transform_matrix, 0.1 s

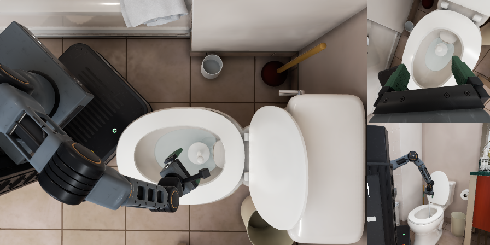R 225 -457 619, 50 4 -87, -15 -98 -13, 94. Camera 333 -364 1730, -2 1 -100, 71 -70 -2
matrix: 0.855 -0.152 0.496 0.225 -0.198 -0.979 0.040 -0.457 0.480 -0.132 -0.867 0.619; gripper: 0.094

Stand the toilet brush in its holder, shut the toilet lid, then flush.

matrix: 0.777 -0.384 0.499 0.237 -0.358 -0.921 -0.152 -0.465 0.518 -0.061 -0.853 0.589
